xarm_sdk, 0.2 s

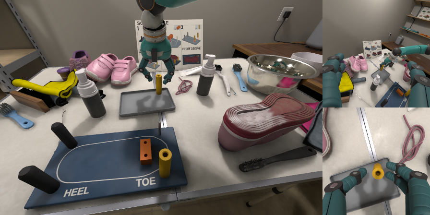R 602 -39 72, 26 -5 -96, -18 -98 0, 39, tips 0 -28 145, 12 28 147, -12 27 147. L 443 357 406, 67 -72 -20, -68 -69 24, 126, tips 0 75 145, 12 -74 147, -12 -74 147. Base. Head -6 41. Camera 189 -9 293, 75 -8 -66, -10 -99 0
right.set_servo_cartesian([602.1, -38.8, 72.4, 179.9, -15.3, -10.5])
right.set_gripper_position(260)
right.move_thumb(0.0, -28.4, 145.3)
right.move_index(11.5, 28.0, 146.6)
right.move_middle(-11.5, 26.6, 147.0)
left.set_servo_cartesian([443.4, 356.8, 405.8, 128.9, -71.8, 5.3])
left.set_gripper_position(850)
left.move_thumb(0.0, 75.2, 145.4)
left.move_index(11.5, -74.1, 146.5)
left.move_middle(-11.5, -74.1, 146.5)
base.move(0.0, 0.0, 0.0)
head.move(-6.0, 41.3)

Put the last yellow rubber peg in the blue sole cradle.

right.set_servo_cartesian([602.3, -38.9, 72.6, 179.9, -15.3, -10.6])
right.set_gripper_position(199)
right.move_thumb(0.0, -23.4, 145.3)
right.move_index(11.5, 22.9, 146.7)
right.move_middle(-11.5, 20.6, 147.0)
base.move(-0.1, -0.1, 0.0)
